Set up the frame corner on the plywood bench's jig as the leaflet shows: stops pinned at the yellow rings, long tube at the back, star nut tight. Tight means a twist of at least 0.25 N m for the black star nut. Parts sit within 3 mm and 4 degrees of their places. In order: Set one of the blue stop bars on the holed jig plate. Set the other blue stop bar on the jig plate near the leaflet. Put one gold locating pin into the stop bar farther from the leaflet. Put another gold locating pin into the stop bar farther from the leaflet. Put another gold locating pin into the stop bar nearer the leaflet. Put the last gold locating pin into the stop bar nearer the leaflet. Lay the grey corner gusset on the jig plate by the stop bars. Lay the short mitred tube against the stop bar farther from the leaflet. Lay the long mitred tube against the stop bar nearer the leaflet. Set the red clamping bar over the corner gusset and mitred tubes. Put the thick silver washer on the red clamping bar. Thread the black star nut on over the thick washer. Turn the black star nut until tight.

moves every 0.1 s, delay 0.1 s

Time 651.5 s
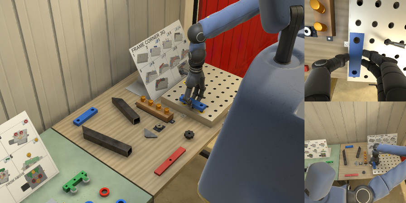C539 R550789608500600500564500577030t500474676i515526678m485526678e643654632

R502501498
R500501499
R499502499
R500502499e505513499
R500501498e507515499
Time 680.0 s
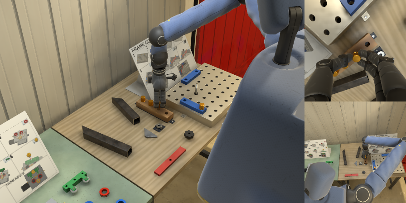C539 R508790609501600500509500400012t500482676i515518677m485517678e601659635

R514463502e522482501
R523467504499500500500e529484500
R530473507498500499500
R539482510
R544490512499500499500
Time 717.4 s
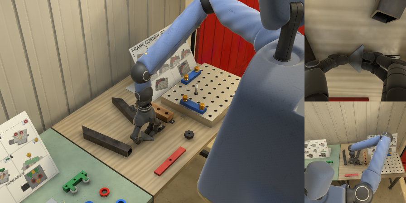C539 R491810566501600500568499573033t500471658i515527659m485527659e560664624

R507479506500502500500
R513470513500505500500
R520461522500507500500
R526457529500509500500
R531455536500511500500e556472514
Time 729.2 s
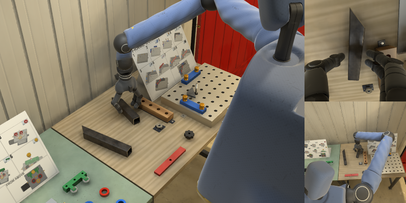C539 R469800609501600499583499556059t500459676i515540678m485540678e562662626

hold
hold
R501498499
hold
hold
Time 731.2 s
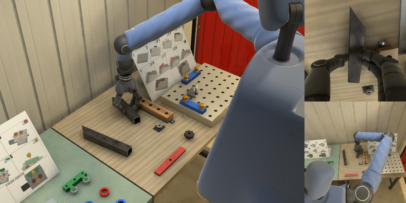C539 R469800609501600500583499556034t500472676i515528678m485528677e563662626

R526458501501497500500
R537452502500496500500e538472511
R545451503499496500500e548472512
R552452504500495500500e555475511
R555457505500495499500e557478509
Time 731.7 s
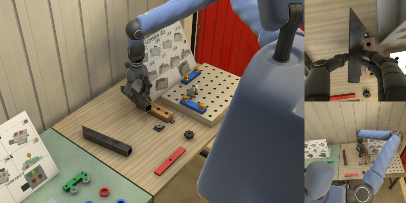C539 R487778611500600500580500560034t500472676i515528678m485528677e588646632

R556465505500495499500e557482506
R555476505499494499500e556490504
R555486505499494499500e555497502
R556493505500495499500e554502500
R556496504500495499500e557506499
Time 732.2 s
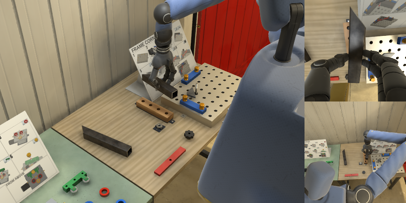C539 R514765614500600500574500567034t500472676i515528678m485528677e613641634

R555497504500494499500e558507497
R555497505500494499500e558508494
R551499504500495499500e554510492
R543502503500496499500e547510492
R533508502500497499500e535510493
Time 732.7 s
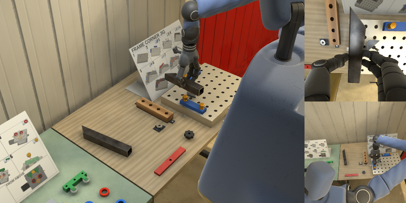C539 R546765617500600500566500575034t500472676i515528678m485528677e648646631

R522517501e520511496
R513524500500499500500e509512497
R505526499
R502522499
R500513499
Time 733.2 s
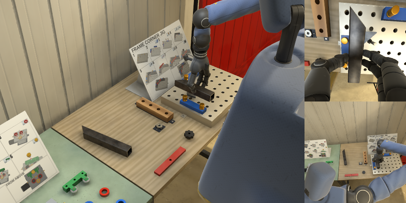C539 R554778618501600500564500577034t500472676i515528678m485528677e652651630

R500506498
R500500498
hold
hold
hold
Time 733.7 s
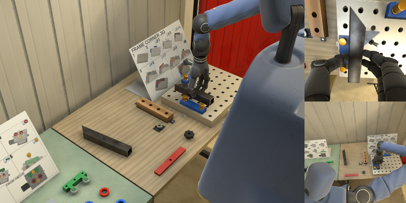C539 R555781618501600500564500577034t500472676i515528678m485528677e652652630

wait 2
R500498498501500500500
R501499498
R501501498501500501500
R500501498
R500501498
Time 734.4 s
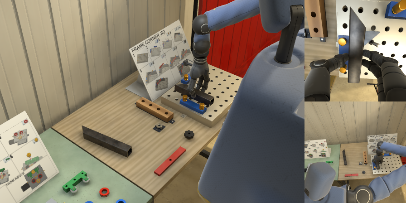C539 R555783618500600501564499577034t500472676i515528678m485528677e652653630

R500501498
R500500498
R499499498
R499498497
R499499497
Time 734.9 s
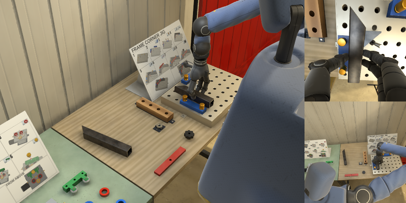C539 R555785618500600501564499577034t500472676i515528678m485528677e651654630

R499500497
R500501498
R500501499
R500501499
R500501498i500477492
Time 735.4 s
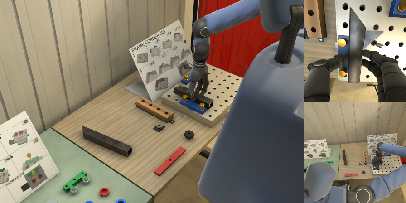C539 R554787617500600501564499577034t500472676i515528678m485528677e650654631

R500501498
R500502498
R500501498
R500500498
R500500498
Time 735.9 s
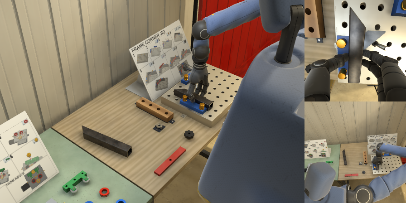C539 R554789617500600501564499577034t500472676i515528678m485528677e650655631

hold
hold
R500501498t500514496i500488497m500489498
Rt500501500i500499500m500499500
R500500498t500498500i500501500m500501500
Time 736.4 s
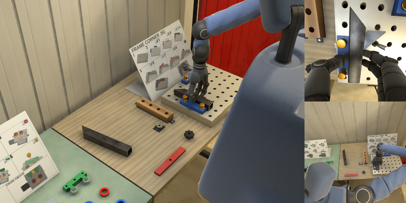C539 R554789617500600500564500577034t500472676i515528678m485529678e650655631

R500498498t500497500i500502499m500502499
R500495499t500496500i500503499m500503499
R500489498t500492501i500508500m500507500
R496481495501504500500t500489500i500509500m500509500
R490477492501508500500t500491500e492491501
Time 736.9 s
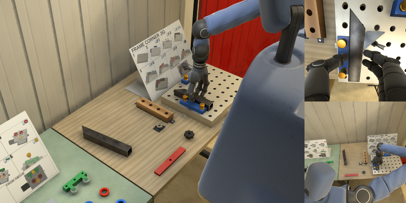C539 R554787617500600501564500577044t500467676i515533678m485533677e651655631

R482478488500514499500t500495500m500504500e481489504
R475483483500520499500e472491506
R466490478500527500500e460495507
R461496475500531500500e452498507
R459498474499533500500e448499505
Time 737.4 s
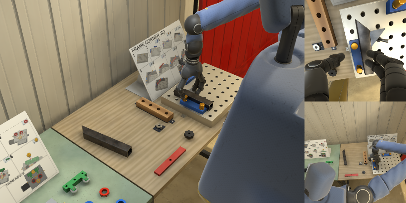C539 R541778609500600502588499548059t500458676i515540678m485540678e632649634

R459499473499534500500
R458498472500534500500
R458498472500534501500
R458499473500534501500e451503498
R459499474500534500500
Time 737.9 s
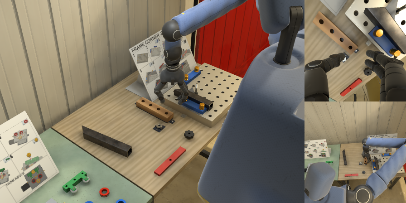C539 R518778595502600501599499486059t500458676i515540678m485540678e603650635

R458498473500534500500
R458499473500534501500
R458498473500534501500
R459499473500534501500e457507490
R458498473500534501500e455496487
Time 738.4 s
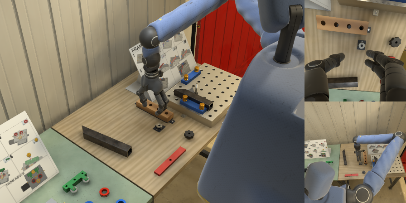C539 R495778582502600500572499430059t500458676i515540678m485540678e577653630

R458498473500534501500e452491483
R458498473500533501500e454497482
R458498473500533501500
R458499473500534501500e460510482
R459500474500534500500e456498477
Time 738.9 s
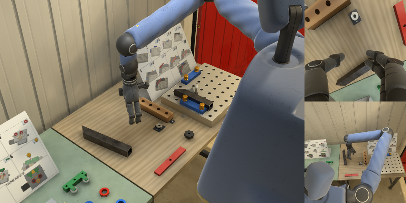C539 R471778568502600500516500401059t500458676i515540678m485540678e552652621

R459505473500533500500e457500476
R461510474501531501500e462512478
R467516478500527501500e471521483
R474519483500522501500
R483517489500515501500
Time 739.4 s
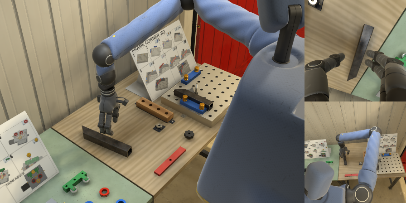C539 R451784556502600499461500408059t500458676i515540678m485540678e532657609

R490511493501508501500
R496504496501504501500
hold
hold
hold
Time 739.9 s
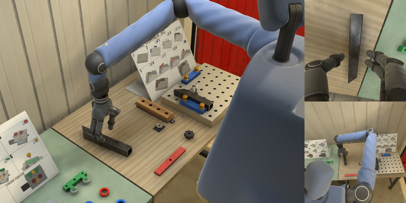C539 R447789554502600500450501413059t500458676i515540678m485540678e530661607

hold
hold
R500499499
hold
R500499499
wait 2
R501501500
R502504500
R502508500
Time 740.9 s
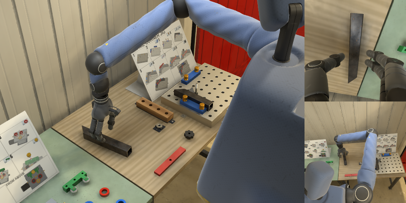C539 R447789554501600500450501413059t500458676i515540678m485540678e530661608

R502511500500501501500
R501515500
R501518499
R500516499500500500500
R500511499
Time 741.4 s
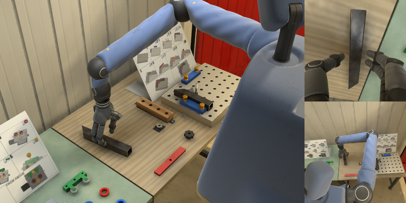C539 R448797555501600500450500414059t500458676i515540678m485540678e530667608

R500507498
R501503498
hold
R500499499
hold
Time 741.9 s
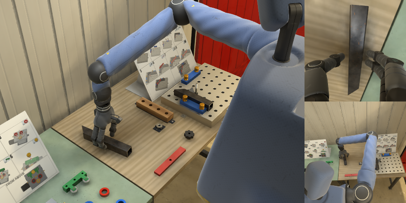C539 R448801555501600500450500414059t500458676i515540678m485540678e530669607

hold
Rt500504500i500496500m500496500
Rt500512500i500488500m500489500
Rm500489500
Rt500511500i500488500m500489500
Rt500502500i500498500m500498500
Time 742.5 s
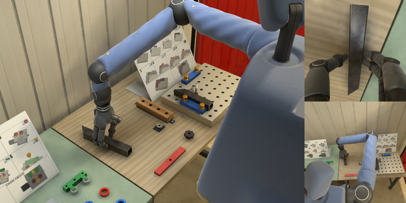C539 R448801555501600500450500414039t500469676i515531678m485531678e530669607

Rt500509497i500492498m500493498
Rt500520492i500485495m500485495
Rt500526489i500479493m500480493
hold
Rt500526490i500478493m500478493
R500497499
R501493499
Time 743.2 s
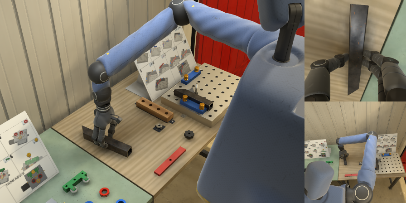C539 R448801555501600500450500414034t500472675i515528678m485528677e530669608

R503487501500499500500
R508475506500497500500e510482508
R514464513500495500500e517473513
R523453520501492500500
R530450527501489500500
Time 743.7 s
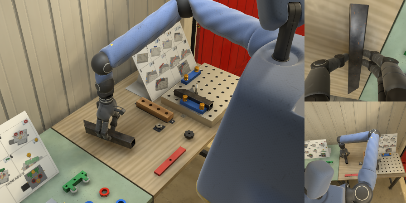C539 R454788560501600500456500410034t500472675i515528678m485528677e538659613

R535449533500487500500
R538454537500486499500e549468524
R540461538500486499500e548472520
R540470538500485499500e550478519
R540481538500485500500e550487517
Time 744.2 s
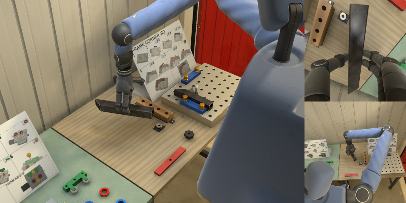C539 R474767580500600500481500402034t500472675i515528678m485528677e564643625

R539490538500486500500e549493515
R539495538501486499500e547495513
R539496537501485499500e546496511
R540496537500485500500e550498510
R540496537500486500500e549500508
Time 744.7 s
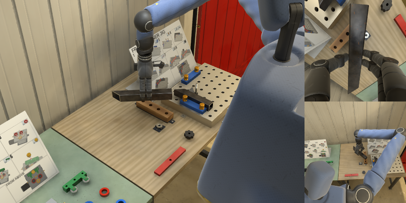C539 R496765601501600499508499400034t500472675i515528678m485528677e591640632

R540496537501486500500e548500506
R539496537501486500500e547500504
R539495537500486500500e545501502
R539496537500486500500e546502501
R539496537501486500500e543502499
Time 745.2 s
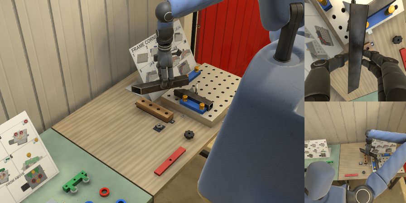C539 R515765620501600499532499405034t500472675i515528678m485528678e612640634

R539496537501485500500e543503498
R539496537501485500500e541504497
R539495537501486500500e540504496
R539496537500486500500e537505495
R539496537500486500500e535505494
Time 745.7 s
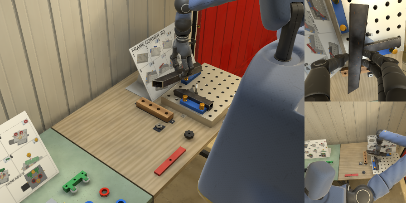C539 R537766640501600500557499418034t500472675i515528678m485528678e635641633

R537499536501486500500e532505494
R535503533501487500500e525508495
R529511528501489500500e517510497
R522519521501492500500e509512499
R514525513501495500500e503511500
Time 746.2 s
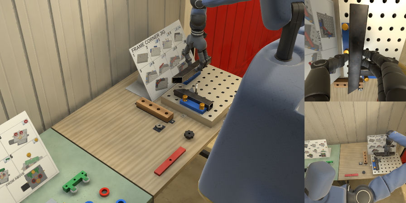C539 R557772659501600499575499434034t500472675i515528678m485528678e652645630

R508525506501497500500e500514501
R502517501e497517502
R500508499
R500502498
hold
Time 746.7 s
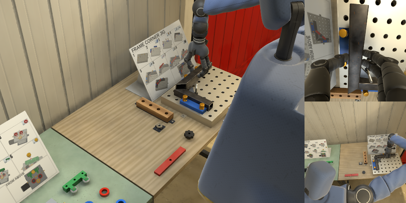C539 R559782662501600500577499436034t500472675i515528678m485528678e652651630

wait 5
R500495498
hold
R500495498
hold
hold
R500496498499500501500
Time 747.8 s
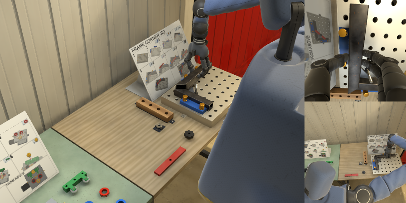C539 R559782661501600500577499436034t500472675i515528678m485528678e652651630

hold
R501497498499500501500
R501498498498500501500
R500499497498500501500
R500499498499500501500
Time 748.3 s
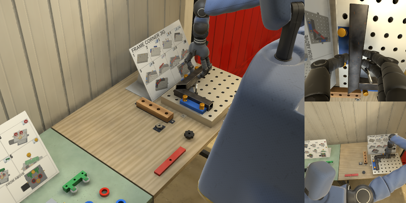C539 R559783661499600497577499436034t500472675i515528678m485528678e653652630

R500499498
R499498498
R498498498
R497497498
R498498498
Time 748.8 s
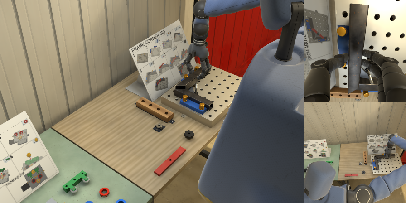C539 R558785661499600497577499436034t500472675i515528678m485528678e652652630

R498498498
R499500498
R499500498
R500501498
R500500498
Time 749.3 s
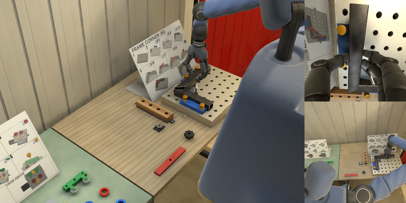C539 R557787661499600497577499436034t500472675i515528678m485528678e651653630

R500500498
R500501498
R500501498
R500499499
R501498499
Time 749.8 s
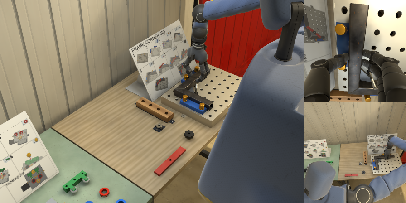C539 R557789660499600497577499436034t500472675i515528678m485528678e650654631

hold
hold
R500500498t500513496i500489497m500488497
Rt500499500i500499500m500499500
R500499499t500498500i500501500m500501500
